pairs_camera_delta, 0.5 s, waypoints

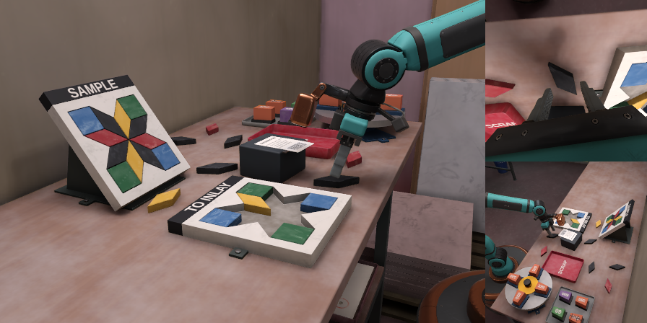R 204 10 917, -25 88 41, -32 32 -89, 54. Camera 367, -3 -94 -34

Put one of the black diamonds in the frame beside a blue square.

position x=-2 y=+16 z=+7 grip=-7
